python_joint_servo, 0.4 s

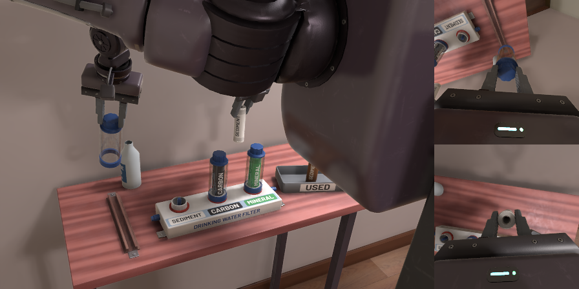R joints 77 24 -93 68 -57 -19 -64, 656 -106 213, 39 8 -92, 21 -98 0, 30. L joints 113 57 -123 110 -64 -9 116, 526 280 311, 32 4 -95, 38 91 17, 32. Torso joints 916. Base. Camera -275 414 696, 78 -38 -49, -42 -91 4
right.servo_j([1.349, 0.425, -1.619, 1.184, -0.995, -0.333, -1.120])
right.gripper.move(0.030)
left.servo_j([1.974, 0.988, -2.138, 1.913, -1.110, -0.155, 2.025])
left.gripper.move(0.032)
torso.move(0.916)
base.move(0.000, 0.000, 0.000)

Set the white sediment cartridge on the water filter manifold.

right.servo_j([1.425, 0.345, -1.602, 1.352, -1.124, -0.343, -1.024])
right.gripper.move(0.000)
left.servo_j([1.975, 0.989, -2.138, 1.914, -1.110, -0.155, 2.025])
left.gripper.move(0.000)
